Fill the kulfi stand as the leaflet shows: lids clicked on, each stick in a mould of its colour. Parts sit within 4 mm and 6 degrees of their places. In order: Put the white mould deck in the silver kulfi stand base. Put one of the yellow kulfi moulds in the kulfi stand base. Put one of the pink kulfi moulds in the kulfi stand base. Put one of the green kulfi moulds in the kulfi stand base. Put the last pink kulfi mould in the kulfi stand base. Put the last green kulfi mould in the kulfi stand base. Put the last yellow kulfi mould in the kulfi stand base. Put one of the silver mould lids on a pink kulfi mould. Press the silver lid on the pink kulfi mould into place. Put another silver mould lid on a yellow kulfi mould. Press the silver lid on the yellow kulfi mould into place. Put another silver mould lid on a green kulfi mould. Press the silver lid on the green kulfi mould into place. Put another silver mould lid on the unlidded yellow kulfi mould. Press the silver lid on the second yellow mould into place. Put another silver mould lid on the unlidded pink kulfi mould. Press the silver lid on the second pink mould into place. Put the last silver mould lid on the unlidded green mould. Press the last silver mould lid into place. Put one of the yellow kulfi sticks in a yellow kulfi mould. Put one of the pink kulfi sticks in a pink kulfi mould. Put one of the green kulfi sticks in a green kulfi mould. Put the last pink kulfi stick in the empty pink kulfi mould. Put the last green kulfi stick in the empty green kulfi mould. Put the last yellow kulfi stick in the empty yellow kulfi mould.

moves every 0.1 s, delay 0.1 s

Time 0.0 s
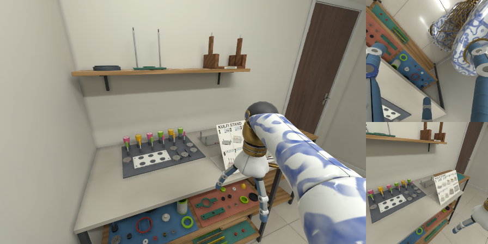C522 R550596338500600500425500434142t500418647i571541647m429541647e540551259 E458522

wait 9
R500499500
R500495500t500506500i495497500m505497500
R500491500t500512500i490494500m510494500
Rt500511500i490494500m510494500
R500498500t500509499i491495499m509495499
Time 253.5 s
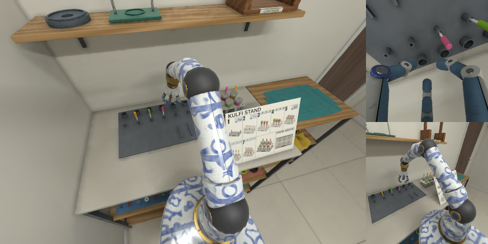C550 R480654419487595528420473554038t500473646i523514646m477514647e511563331 E486550

R475503492
R487502496
hold
hold
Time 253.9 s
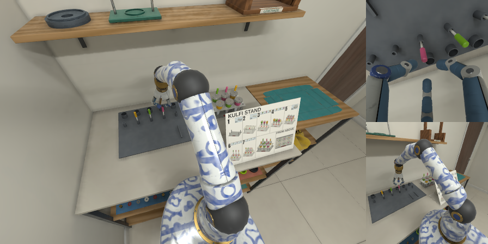C550 R469656416487595528420473553038t500473646i523514646m477514647e505564329 E486550

R500511500t500502500i498499500m502498500
R500522500t500504500i496498500m505497500
R500523500t500504500
R501518500t500504500i496497500m505497500
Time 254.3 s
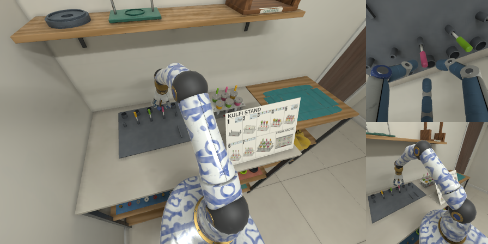C550 R468660416486595528420473553034t500475646i522513646m478512647e505566331 E486550

R501511499t500504500i496497500m505497500
R500505500t500504500i496497500m505497500
Rt500504500i496498500m505497500
Rt500504500i496498500m505497500
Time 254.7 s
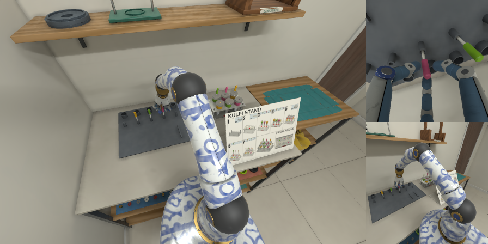C550 R469666416486595528420473553023t500480646i517510647m484509647e504568332 E486550

Rt500504500i496498500m505497499
Rt500504500i496498500m505497499
Rt500504500i495497500m505497500
Rt500504500i495497500
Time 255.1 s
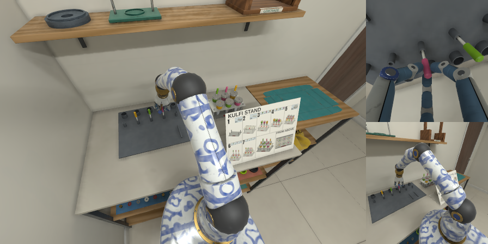C550 R468666416486595528420473553012t500485646i513507647m490506647e504568332 E486550

R500498500t500502499i496498498m504498498
R500487500t500505497i492496495m508496494
R502474500t500508495i489493492m511494492
R514467502500502500500i490494493
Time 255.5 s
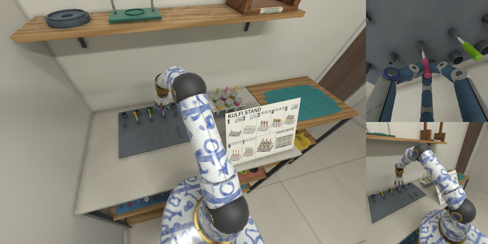C550 R469664416486595528420473553009t500486647i511507647m491505647e505567331 E486550

R528468504500505499500
R542475507500506499500i491494495m509495495
R550484508499507500500
R554488509499507500500
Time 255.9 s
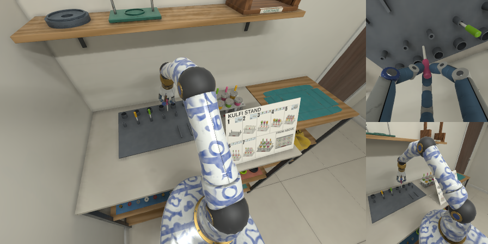C550 R479651418489595529423473557008t500486646i511506646m492505646e510560328 E486550

R554489509499507500500
R553488508500507500500
R553489508500507500500
R553489508500507499500
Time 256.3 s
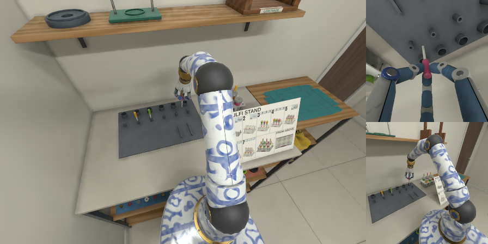C550 R503646421491595529429473566008t500486646i511506646m492505646e520558328 E486550

R553489509500508499500
R553488509500508500500
R553489509500507500500
R553489508500507499500
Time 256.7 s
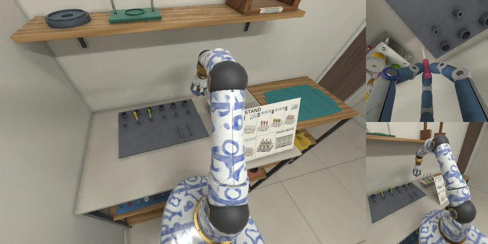C550 R526641425495595530437474573008t500486646i511506646m492505646e529557328 E486550

R553489508500507499500
R553488508500507500500
R554489509500507500500
R554489509501507500500
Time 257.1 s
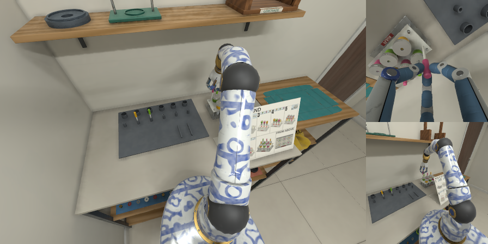C550 R549636428498595530445474579008t500486646i511506646m492505646e537560331 E486550

R553489509501507500500
R553489508501507499500
R552491509501507499500
R550495509501506500500
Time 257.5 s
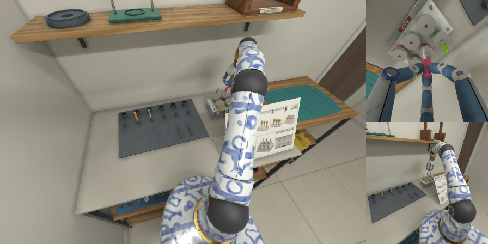C550 R572631432501595530453474584008t500486646i511506646m492505646e547568335 E486550

R546501508500504500500
R531510505
R516515503
R506510502
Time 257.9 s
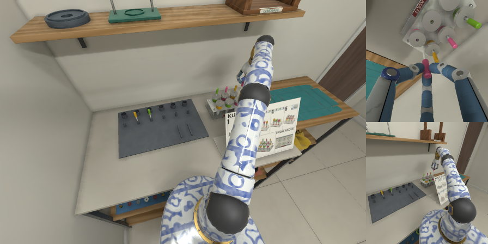C550 R591632434503595530459474587008t500486646i511506646m492505646e558583341 E486550

hold
R500500500501501500500
Rm508494495
hold
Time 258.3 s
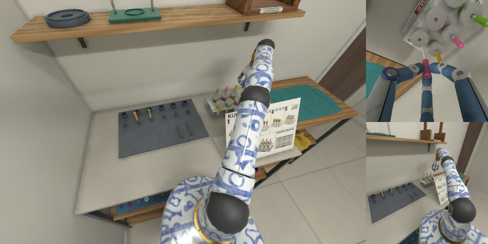C550 R593635435503595531459473587008t500486646i511506646m492505646e559585341 E486550

R500501500499500500500
R501507499497500500500
R501513498495500501500
R501516498496500501500
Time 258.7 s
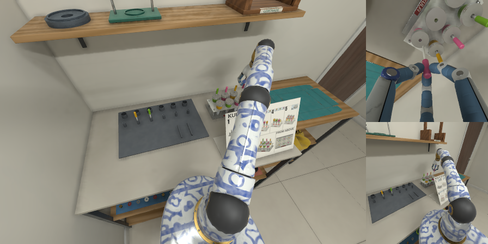C550 R593636435503596529460474588008t500486646i511506646m492504646e559587342 E486550

R501516500
R500515500499500500500
R500519501
R501520502499500500500
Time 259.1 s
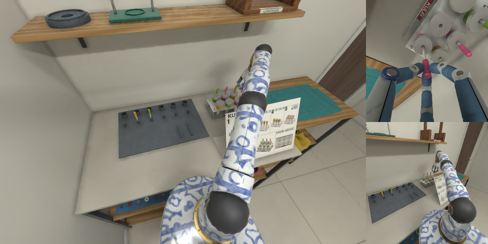C550 R593643434502597525460478589008t500486646i511506646m492504646e560593345 E486550

R500518502499500500500
R500515501499500501500
R500510501
R500506500t500508496i492493495
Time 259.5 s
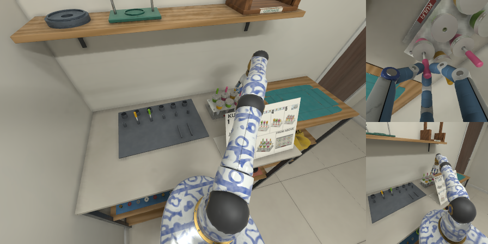C550 R593651435502597524460479589008t500486646i511506646m492504646e561598345 E486550

R500503500
hold
hold
Rt500506497i493495496m506496496
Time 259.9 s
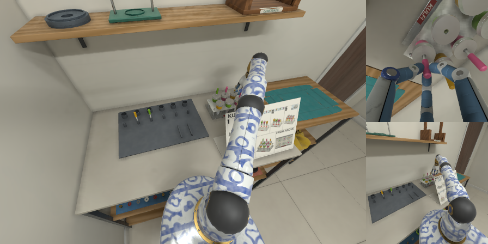C550 R593653435501597524460479589008t500486646i511506646m492504646e561598345 E486550

R500499500t500502499i498498499m502499499
Rt500499500i501500500m499500500
Rt500499500i501501500m499501500
Rt500498500i502501500m498501500
Rt500498500i502501500m498501500
Rt500496500i504502500m495503500
Ri503502500m494504500
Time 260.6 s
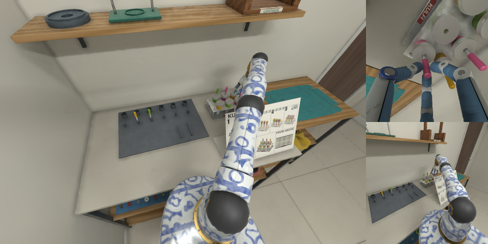C550 R593652435502597524460479589014t500483646i514507646m489506646e561598345 E486550

R500492500t500496500i504503500m493504500
R499483499t500493500i507505500m491506500
R499486498
hold
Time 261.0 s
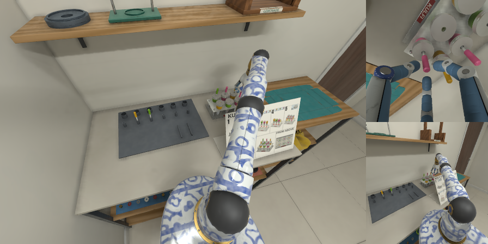C550 R593648435502597524460479589030t500476646i520511646m481511646e561599346 E486550

hold
hold
hold
hold
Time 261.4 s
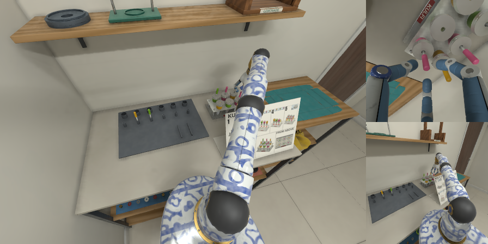C550 R593648435502597524460479589036t500474646i523513646m478513646e561598345 E486550

hold
hold
hold
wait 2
R497488499500499499500
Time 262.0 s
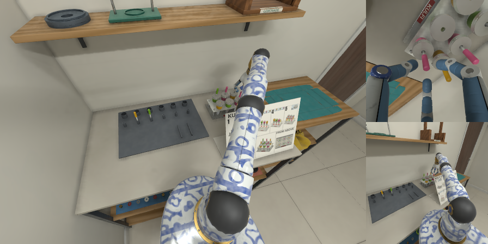C550 R593648435502597524460479589036t500474646i523513646m478513646e561598345 E486550

R490478498501499499500
R473483495500498499500
R456494492498497499500
R447501490498496499500
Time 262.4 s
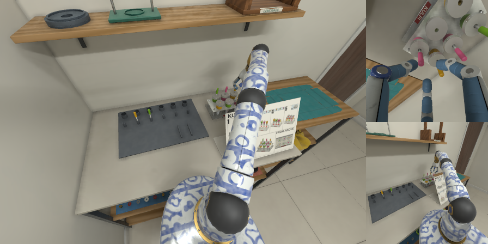C550 R588642434502597524458479588036t500474646i523513646m478513646e556586343 E486550

R446504490498496499500
R446505489498496499500e467473491
R446506490499496499500e468478492
R445506490499496499500
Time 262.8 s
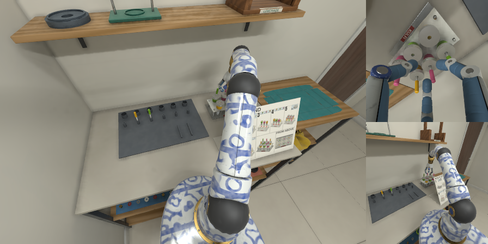C550 R565643430503598522453482586036t500474646i523513646m478513646e543571338 E486550

R447506490499496499500
R447506491498496499500
R446506491498496499500
R446505491499496499500
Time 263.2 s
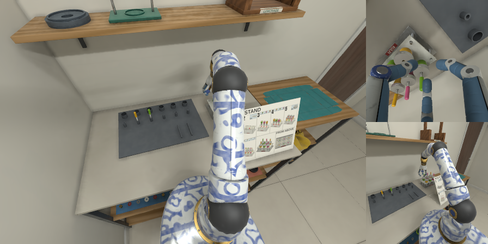C550 R541646426503598521447484583036t500474646i523513646m478513646e530564335 E486550

R447505490499496499500
R447506490499496499500
R446506491499496499500
R446506491499496499500
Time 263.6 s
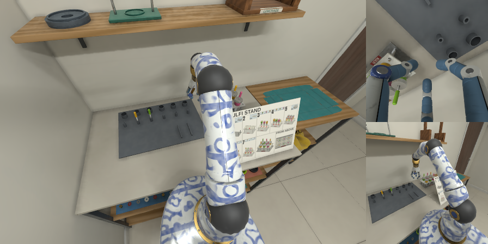C550 R518649422504598520442486580036t500474646i523513646m478513646e519562332 E486550

R447505491499496499500
R447506491499496499500
R447506491499496500500
R446506491499496500500
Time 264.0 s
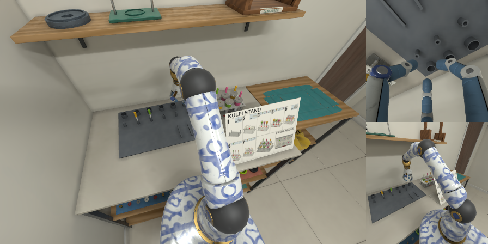C550 R494651418505598519437488577036t500474646i523513646m478513646e509564331 E486550

R447506491499496499500
R447506491499495499500
R446506491499495499500
R449505491499496500500
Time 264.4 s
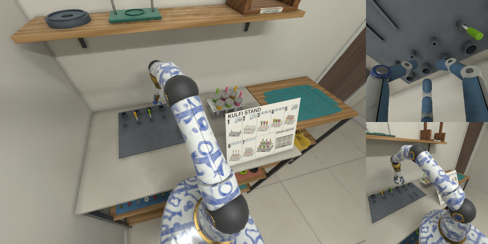C550 R471654414505598517432490573036t500474646i523513646m478513646e498570331 E486550

R454505492499497500500
R464504494
R475503496500499500500
R487501498
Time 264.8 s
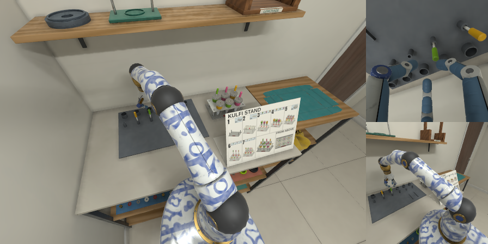C550 R451656410505599516429492570036t500474646i523513646m478513646e488579331 E486550

hold
hold
hold
hold
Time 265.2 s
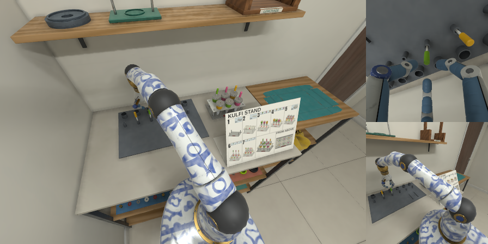C550 R448657410505599516429492569036t500474646i523513646m478513646e486581331 E486550

R500510501t500502500i498499500m501499500
R500519501t500504500i496498500m503498500
R500521501t500504500
R500518500t500504500i496498500m503498500
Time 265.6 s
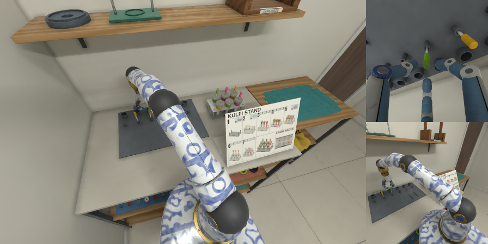C550 R448661410505599516429492569034t500476646i521512646m478513646e486582332 E486550

R501511500t500504500i496498500m503498500
R500506500t500504500i496498500m503498500
Rt500504500i496498500m503498500
Rt500504500i496497500m503498500
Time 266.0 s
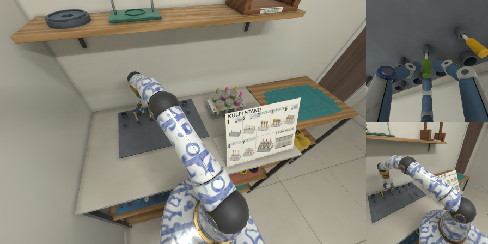C550 R448666410505599516429492569024t500481646i517510646m482510646e486584333 E486550

Rt500504500i496497500m503498500
Rt500504500i496497500m503498500
Rt500504500i496498500m503498500
Rt500504500i496498500m503498500
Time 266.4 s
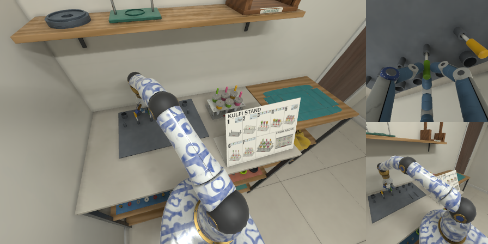C550 R448666410505599516429492569014t500486646i512507647m485508646e486584333 E486550

Rt500504500i496498500m504498500
Rt500501499i497498498m502499499
Rt500504497i493496495m506497496
Rt500507496i490494493m510494494
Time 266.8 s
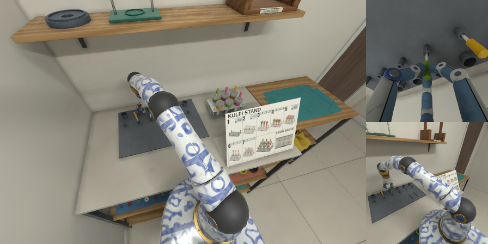C550 R448666410505599516429492569010t500488647i510506647m487507647e486584333 E486550

Rt500508496i490494494
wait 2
R500486500
R503472500i490495495
R516466502
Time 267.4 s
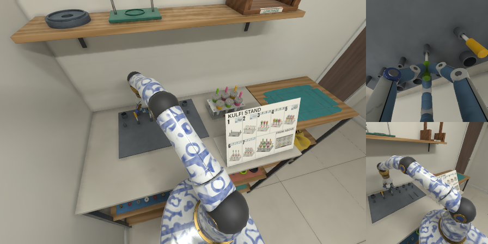C550 R448664410505599516429492569008t500489646i510505646m487507646e486583332 E486550

R531468505500501500500
R543477507
R551486508
R555490509
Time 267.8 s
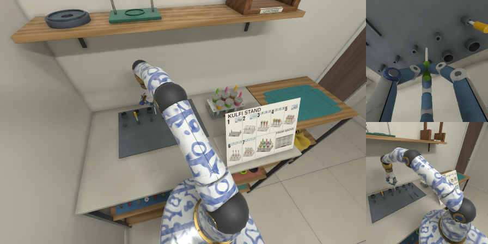C550 R459652412504599517429491570008t500489646i509505646m487507646e493574331 E486550

R556490509
R556490509
R555490509500501500500
R554491508e522491500
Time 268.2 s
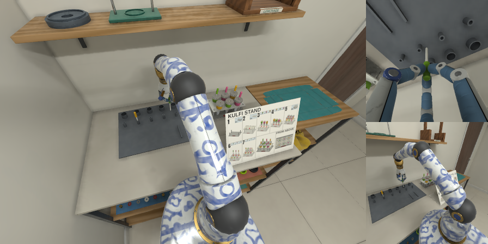C550 R483647416504598517429491570008t500489646i509505646m487507646e505566331 E486550

R555490509e521493500
R555490509
R554490509
R554490509
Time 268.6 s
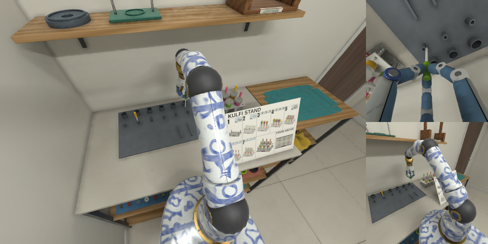C550 R507643420504599517430491570008t500489646i509505646m487507646e515562331 E486550

R555490509500501499500
R554491509
R554491509
R554491509
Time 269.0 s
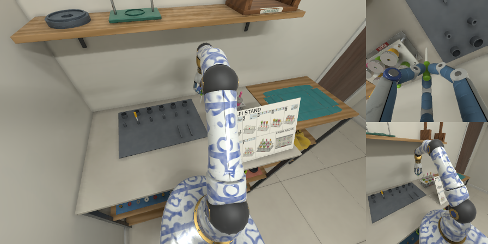C550 R531639424505599516430492571008t500489646i509505646m487507646e526563333 E486550

R555490509
R554490509501501500500
R554491509
R552492508
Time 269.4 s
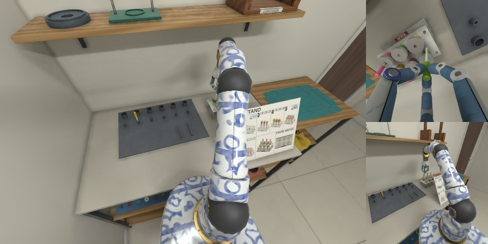C550 R555635427505598517431491571008t500489646i509505646m487507646e537568337 E486550

R547495508500500500500
R535502506
R523508504
R511506502
